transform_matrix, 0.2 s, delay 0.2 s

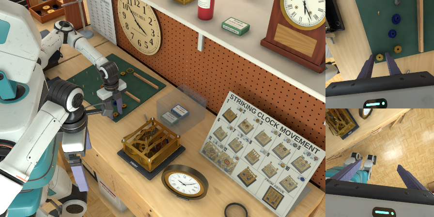R 301 -265 412, 0 0 -100, 0 -100 0, 128. L 344 314 25, 0 0 -100, 81 58 0, 41. Base. Camera 465 -866 1199, 6 71 -70, 100 -10 -1
right matrix: 1.000 -0.001 0.000 0.301 -0.001 -1.000 0.001 -0.265 0.000 -0.001 -1.000 0.412; gripper: 0.128
left matrix: -0.584 0.811 -0.003 0.344 0.811 0.584 0.001 0.314 0.003 -0.002 -1.000 0.025; gripper: 0.041
base: 0.000 0.000 0.000

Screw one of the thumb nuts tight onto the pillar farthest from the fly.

left gripper: 0.014
